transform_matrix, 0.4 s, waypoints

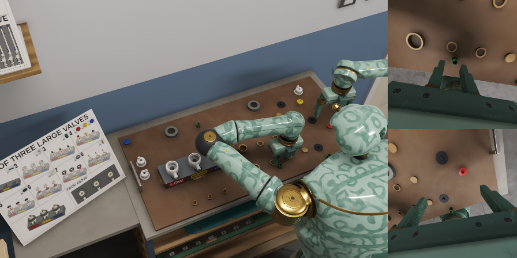R 445 -167 144, 1 0 -100, -17 -99 0, 110. L 365 91 69, 1 1 -100, -5 -100 -1, 32. Base. Camera -325 751 1348, 58 -26 -78, -40 -92 1
right matrix: 0.985 -0.171 0.006 0.445 -0.171 -0.985 0.002 -0.167 0.005 -0.003 -1.000 0.144; gripper: 0.110
left matrix: 0.999 -0.049 0.008 0.365 -0.049 -0.999 0.010 0.091 0.007 -0.010 -1.000 0.069; gripper: 0.032
base: 0.000 0.000 0.000

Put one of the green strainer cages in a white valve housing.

right matrix: 0.985 -0.171 0.006 0.444 -0.171 -0.985 0.002 -0.167 0.005 -0.003 -1.000 0.144
left matrix: 0.998 -0.058 0.004 0.364 -0.058 -0.998 0.002 0.087 0.003 -0.002 -1.000 0.068
